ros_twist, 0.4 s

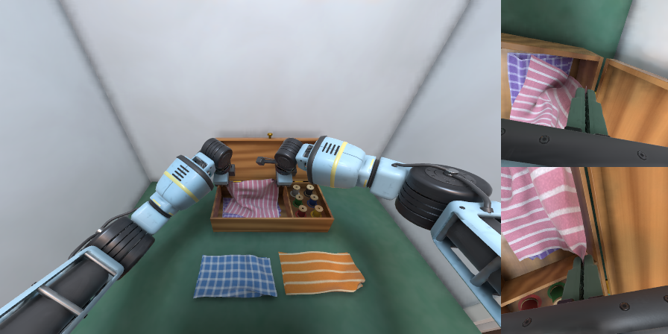R 654 -117 143, 41 0 -91, 91 0 41, 2. L 656 99 145, 41 0 -91, 91 -1 41, 2. Base. Head 0 38. Camera 152 0 609, 79 0 -62, 0 -100 0

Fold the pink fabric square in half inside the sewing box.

right_twist: {linear: {x: 0.039, y: 0.000, z: -0.043}, angular: {x: 0.00, y: 0.03, z: 0.00}}
right_gripper: {position: 0.000}
left_twist: {linear: {x: 0.039, y: -0.001, z: -0.041}, angular: {x: 0.00, y: 0.01, z: 0.00}}
left_gripper: {position: 0.000}
cmd_vel: {linear: {x: 0.000, y: 0.000}, angular: {z: 0.000}}
head: {pan: 0.00, tilt: 0.00}
